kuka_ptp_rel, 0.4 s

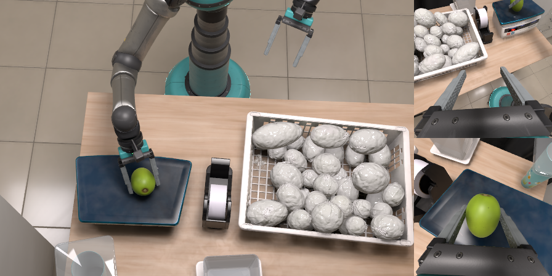R joints -9 34 51 103 40 -85 171, 313 -569 147, 53 -24 -81, -42 -91 -1, 70. L joints 54 40 -50 135 -109 77 20, 325 -31 275, 21 -64 -74, -90 -43 11, 80. Torso joints 263. Camera 791 -820 1709, -27 29 -92, 68 73 2

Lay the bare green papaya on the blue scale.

R: PTP_REL {A1 6.99, A2 4.72, A3 -5.06, A4 -7.24, A5 -2.72, A6 -10.83, A7 0.70}
R: GRIP(68.0)
L: PTP_REL {A1 0.11, A2 -0.12, A3 -0.03, A4 -0.03, A5 -0.01, A6 0.09, A7 0.09}
